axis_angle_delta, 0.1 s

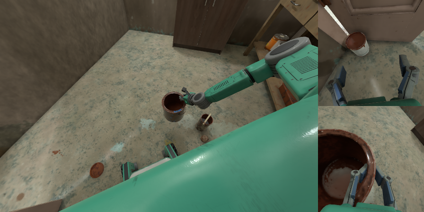R 496 -369 375, 74 4 -68, 21 -96 16, 8. L -37 563 207, 7 68 -73, 100 -10 1, 116. Base. Head -22 57. Camera 106 -27 1005, 50 -20 -84, -38 -93 0

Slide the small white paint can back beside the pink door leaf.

right position: -0.1 0.1 0.4; rotation: 0.98 0.21 0.00 1.6; gripper: 0.1
left position: 1.4 -2.7 1.4; rotation: 0.97 -0.12 -0.22 2.4; gripper: 11.6
base: 0.0 0.0 0.0
head: 0.2 -0.1
